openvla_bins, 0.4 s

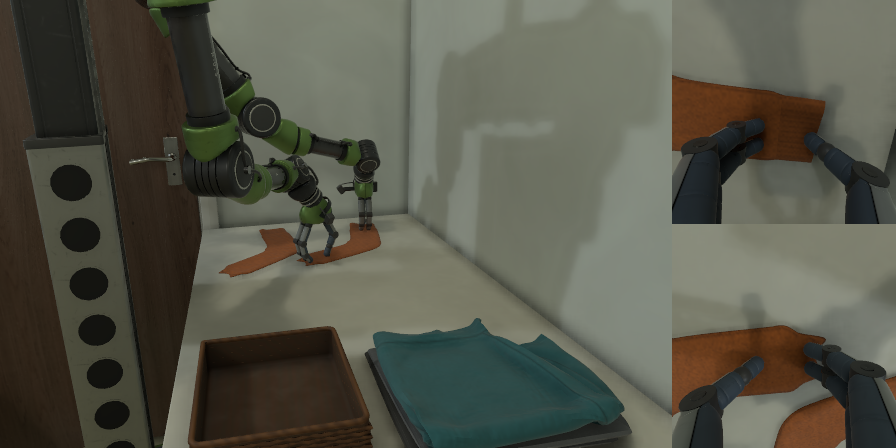R -50 78 1328, 2 96 29, -82 18 -55, 43, tips 0 -30 145, 12 29 147, -12 29 147. L 89 -3 1591, 2 96 28, -5 -28 96, 43, tips 0 31 145, 12 -29 146, -12 -29 146. Base. Camera 469, -3 -96 -28

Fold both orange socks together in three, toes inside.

128 130 128 128 128 128 85 128 129 128 128 128 128 128 128 128 127 129 128 128 128 128 86 128 127 128 128 128 128 128 128 128 128 128 128
